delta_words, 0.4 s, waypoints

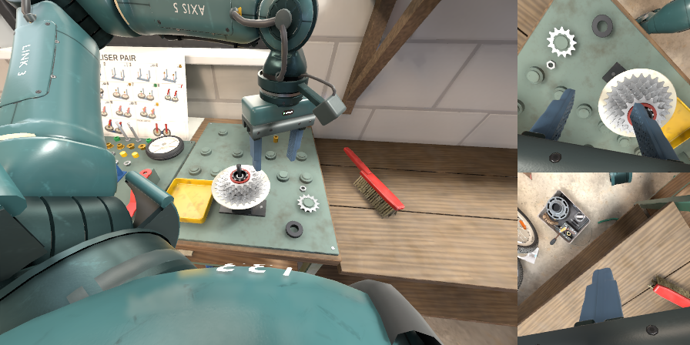R 405 196 49, 0 100 0, -84 0 55, 0. L 32 222 260, -1 100 0, -92 -1 -40, 66. Base. Head 33 45. Camera 391, 0 71 71, 100 0 0

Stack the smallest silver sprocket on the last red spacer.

R right 0 tipaway 0 L right 88 down 101 tipaway 0 B500500500 E499500
